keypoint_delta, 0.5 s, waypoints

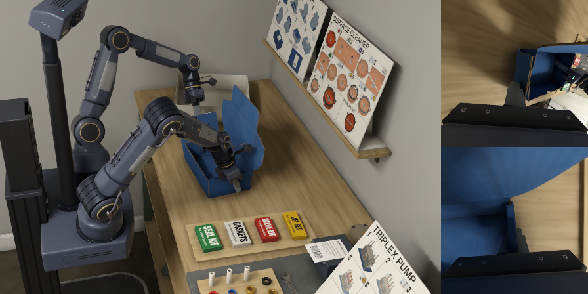R 101 1221 1625, 34 93 13, 37 0 -93, 9. L -43 1132 1922, 20 84 -50, 31 -54 -78, 0. Base. Camera 2102, 2 54 84, 100 -4 0

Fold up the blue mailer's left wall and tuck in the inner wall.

R499501500506498492499498508 L532462383511535558479532637 B500500500
